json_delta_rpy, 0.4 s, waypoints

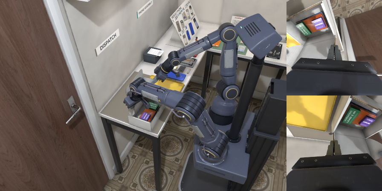R 506 -117 164, 56 20 -81, -34 94 0, 2. L 533 133 185, 34 -17 -93, 46 89 0, 2. Base. Camera 60 906 1137, 33 -64 -70, -92 -39 -7

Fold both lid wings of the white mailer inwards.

{"right": {"position": {"x": -6.1, "y": 17.7, "z": -2.8}, "rotation": {"roll": 0.2, "pitch": -1.3, "yaw": -17.5}, "grip": 0.00}, "left": {"position": {"x": -7.7, "y": -13.5, "z": -1.9}, "rotation": {"roll": -1.0, "pitch": -1.5, "yaw": 17.2}, "grip": 0.00}, "base": {"forward": 0.1, "left": 0.1, "turn_left": 0.0}}
